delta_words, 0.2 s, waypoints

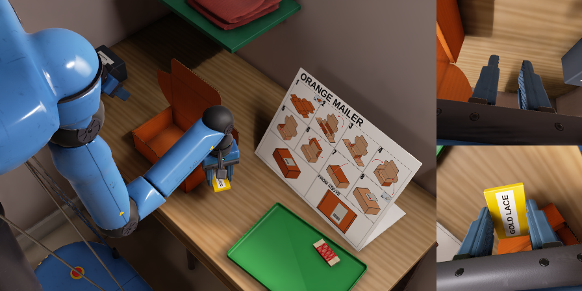R 1 1259 903, 1 100 -1, -97 1 -26, 43. L -288 1250 1205, 36 87 35, -69 0 72, 28. Base. Camera 1381, 0 78 63, 100 0 0

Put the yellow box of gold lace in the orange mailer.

R left 43 up 4 away 45 ccw 11 tipleft 1 close 10 L right 0 B500500500
